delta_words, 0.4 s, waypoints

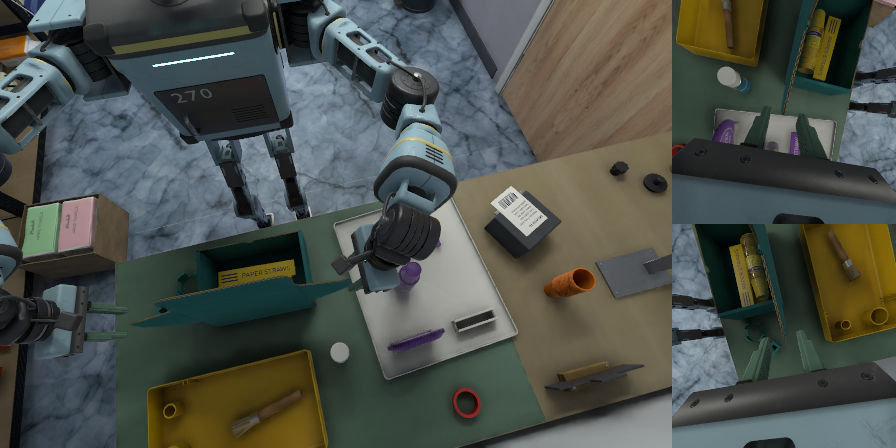R -438 671 69, 39 92 6, 18 -1 -98, 36. L 11 671 158, -38 92 -10, -20 2 98, 36. Base. Camera 940, -3 93 37, 100 3 0

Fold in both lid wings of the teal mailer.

R right 24 down 51 away 2 tipnear 1 cw 1 L left 21 down 51 near 7 tipaway 0
